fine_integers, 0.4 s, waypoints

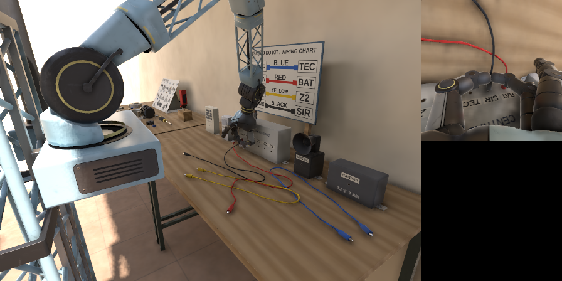R 663 355 49, 2 33 -94, -14 93 32, 0, tips 0 -13 159, 30 95 176, 0 7 161, -30 94 177. Camera 78 -540 451, 41 85 -34, 89 -45 -5
66284,35505,4932,-2184,30513,5151,0,0,-1291,15865,3034,9497,17646,0,742,16058,-3034,9419,17666

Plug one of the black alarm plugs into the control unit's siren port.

67577,35456,5330,-2321,30353,5196,0,0,409,14765,3034,9483,17656,0,-1757,14258,-3034,9408,17674
